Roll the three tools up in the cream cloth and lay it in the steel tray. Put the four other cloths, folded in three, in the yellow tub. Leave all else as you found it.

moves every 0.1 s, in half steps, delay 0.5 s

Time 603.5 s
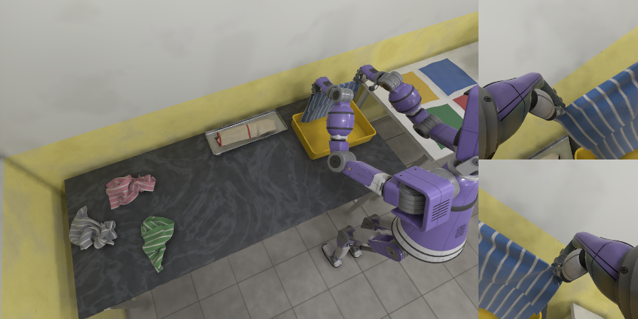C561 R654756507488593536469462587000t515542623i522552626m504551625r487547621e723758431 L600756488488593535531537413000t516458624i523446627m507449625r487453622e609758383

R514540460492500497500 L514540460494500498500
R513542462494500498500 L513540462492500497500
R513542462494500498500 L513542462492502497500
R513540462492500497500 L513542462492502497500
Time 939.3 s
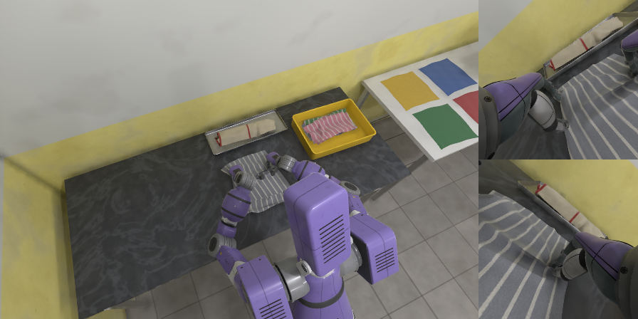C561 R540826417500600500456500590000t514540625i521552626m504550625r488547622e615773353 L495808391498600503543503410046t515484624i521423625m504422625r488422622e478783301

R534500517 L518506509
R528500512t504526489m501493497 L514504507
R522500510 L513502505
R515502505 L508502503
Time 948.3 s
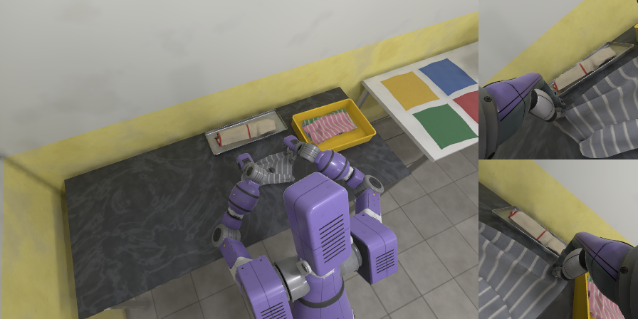C561 R555785420492598518461480590000t513540625i519552626m503550625r488547622e634760354 L503785398492598518537520409000t516462625i524451625m505451625r488453622e480776309

R498418487509502505500 L497416490509502503500
R498416487509502503500 L497416490509502503500
R497416486509502503500e490466516 L496416492511502506500e488456517
R497416486511502504500 L496416492511502506500e476440515
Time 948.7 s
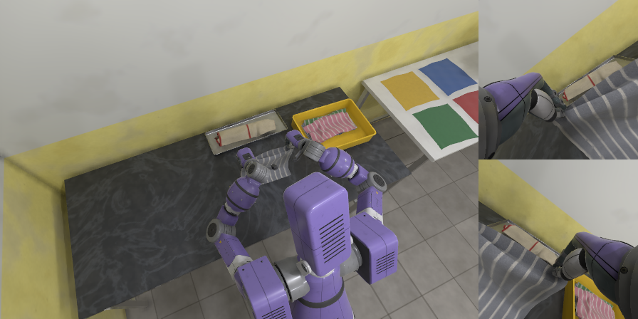C561 R555767417490596527464471589000t513540625i519552626m503550625r488547622e634755356 L503767396489596526536528411000t516462625i524451625m505451625r488453622e476768313

R498416489511502504500 L496416492511504504500e478440513
R496418488509502503500 L496418492509504503500e489452513
R496426488509502503500 L496426492509502503500e495460513
R498434489508502503500 L498434495508502503500
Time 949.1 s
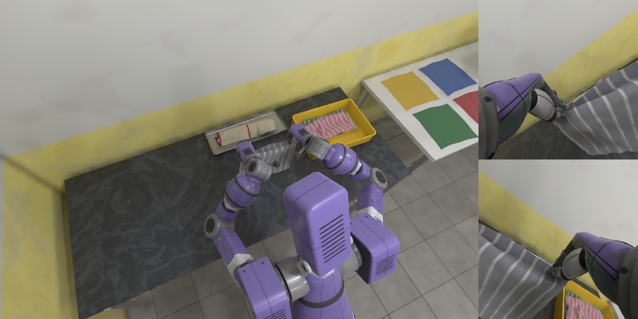C561 R554749415487593534466464587000t513540625i519552626m503550625r488547622e633750359 L502749395487593533534536413000t516462625i524451625m505451625r488453622e474761317

R498452493506502502500 L498454495506502502500
R499464496506502502500 L497464497
R499484497 L498482499502500501500
L500494500502500501500
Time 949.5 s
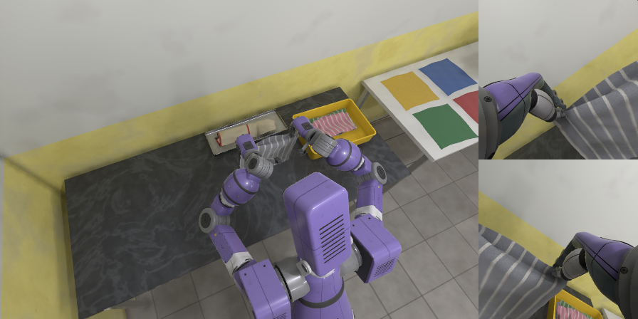C561 R554731412485590541469456584000t513540625i519552626m503550625r488547622e629743363 L501732393485590541531544415000t516462625i524451625m505451625r488453622e471749319

hold
hold
hold
hold
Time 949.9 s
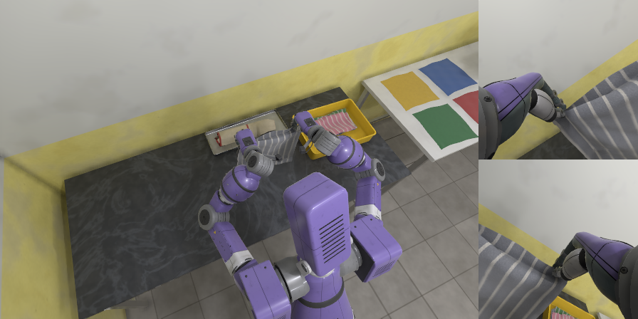C561 R553723411485588545471453583000t513540625i519552626m503550625r488547622e627739364 L501724393484589543530546416000t516462625i524451625m505451625r488453622e471745321

hold
hold
hold
hold
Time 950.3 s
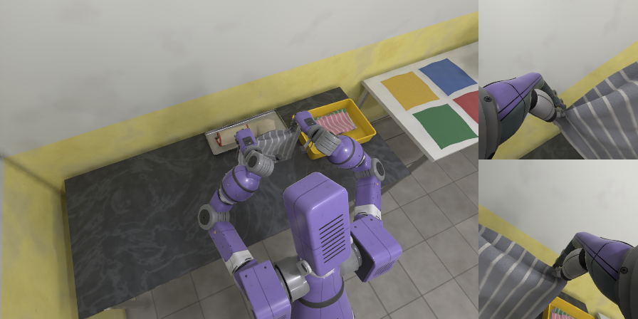C561 R553723411485588545470453583000t513540625i519552626m503550625r488547622e627739364 L501724393484588544529547417000t516462625i524451625m505451625r488453622e471745321

hold
B500498500
B501496500
B501493500
B502490500
B502487500
B502485500
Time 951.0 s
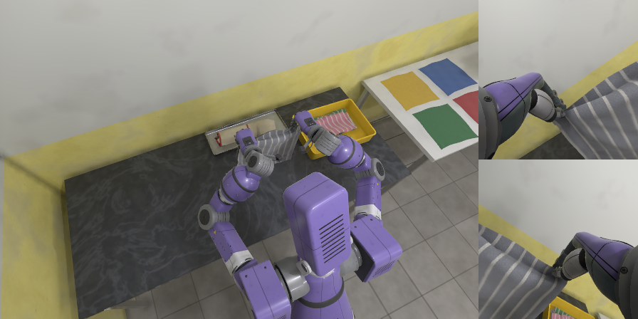C561 R553723411485588544470453583000t513540625i519552626m503550625r488547622e627739364 L501724393484588544529547417000t516462625i524451625m505451625r488453622e471745321

B502482500
B503480500
B503478500
B504475500
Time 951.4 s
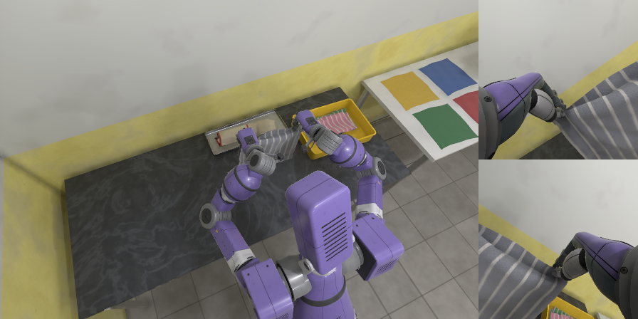C561 R556723413485588545470453583000t513540625i519552626m503550625r488547622e631739366 L503724394484588544529547417000t516462625i524451625m505451625r488453622e474745323

B504474500
B504472500
B504470500
B505468500
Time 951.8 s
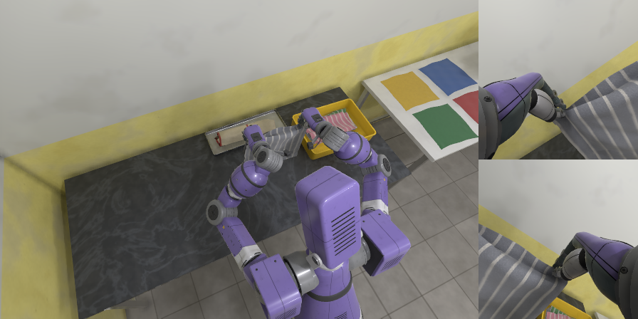C561 R563723417485588545470453583000t513540625i519552626m503550625r488547622e638739370 L510724398484588544529547417000t516462625i524451625m505451625r488453622e482745327

B505466500
B505464500
B505464500
B506463500
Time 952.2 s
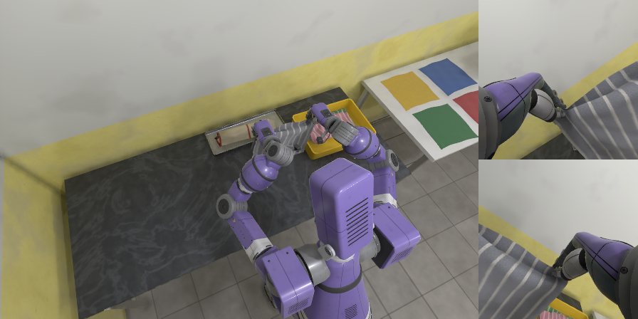C561 R573723423485588545470453583000t513540625i519552626m503550625r488547622e649739377 L520724404484588544529547417000t516462625i524451625m505451625r488453622e492745333

L500500500 B506461500
B506461500
B505460501
B506459501
